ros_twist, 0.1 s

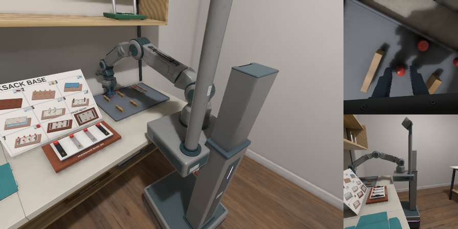R 698 222 26, -1 0 -100, 65 -76 -1, 31. Base. Camera -375 513 593, 64 -53 -56, -59 -80 8

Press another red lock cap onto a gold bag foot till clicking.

twist: {linear: {x: 0.000, y: -0.002, z: -0.006}, angular: {x: 0.00, y: 0.00, z: 0.00}}
gripper: {position: 0.031}
cmd_vel: {linear: {x: 0.000, y: 0.000}, angular: {z: 0.00}}
